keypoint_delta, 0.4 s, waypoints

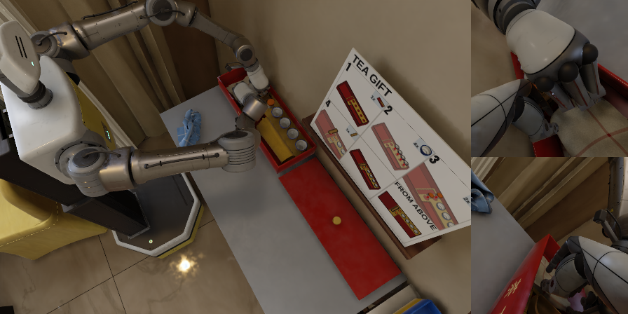R -39 1116 769, 7 92 39, -53 -30 80, 7, tips 16 34 135, 17 67 135, 7 47 80, -11 44 72. L 38 1116 811, 8 93 36, -53 -26 81, 8, tips 16 -33 134, 17 -68 136, 7 -47 80, -11 -43 71. Base. Camera 1169, -6 92 39, 100 6 0

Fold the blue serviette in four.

R480433496517503473525511470t500501499i500499500m500500500r500500500 L474435512521511473524503462t500499500i500501500m500500500r500500500 B500500500
